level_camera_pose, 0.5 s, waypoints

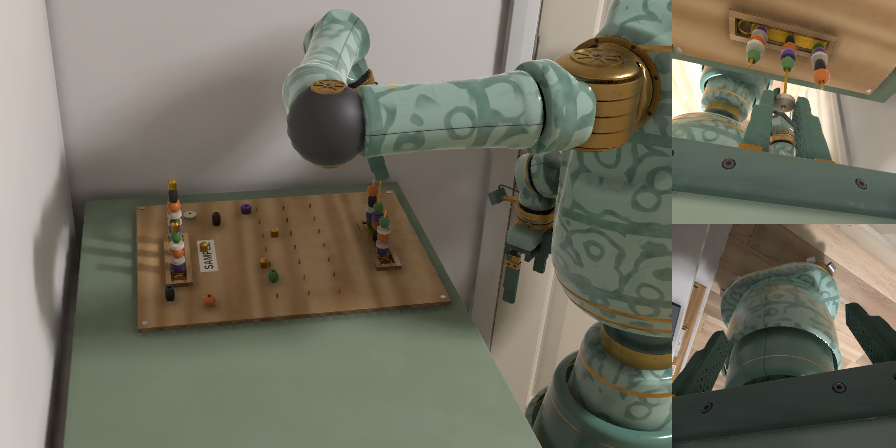R 360 868 1314, 0 100 0, 59 0 81, 110. L 83 602 1208, 33 94 7, -19 0 98, 20. Base. Camera 1583, 2 50 86, 100 -3 0
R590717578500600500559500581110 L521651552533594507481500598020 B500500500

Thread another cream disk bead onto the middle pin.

L521661552533594507481500598000
